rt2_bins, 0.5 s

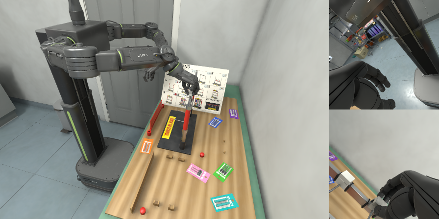R 667 -156 322, 18 0 -98, 98 5 18, 10, tips 13 28 105, 20 50 105, 5 49 105, -9 36 47, -18 35 43. L 381 113 212, -6 -6 -100, 73 68 -9, 21, tips 12 -23 105, 20 -57 106, 5 -57 105, -8 -34 55, -18 -33 50. Base. Camera 688 -805 706, -16 78 -60, 97 24 4

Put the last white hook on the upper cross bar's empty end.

0 130 128 119 129 159 128 255 128 128 128 128 128 128 128 128 128 128 128 128 128 128 128 128 128 128 128 128 128 188 128 128 128 128 128 128 128 128 128 128 128 128 128 128 128 128 128 128
